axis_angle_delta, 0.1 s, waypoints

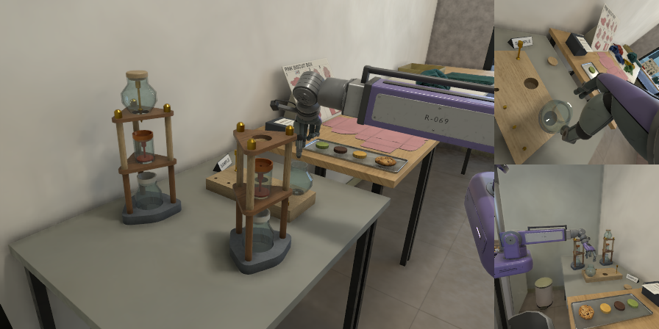R 579 -185 192, 0 0 -100, 18 -98 0, 69, tips 15 5 122, 24 90 123, 7 89 123, -8 31 78, -18 32 71. Base. Camera 355 849 587, 32 -86 -40, -93 -36 2

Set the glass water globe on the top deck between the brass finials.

position: 0.0 -0.8 -2.3; rotation: -0.90 -0.38 -0.20 0.3; gripper: 6.9; thumb: 0.0 0.1 0.0; index: 0.0 -0.1 0.0; middle: 0.0 0.0 0.0; ring: 0.0 0.0 0.0; little: 0.0 0.0 0.0
base: 0.0 0.0 0.0
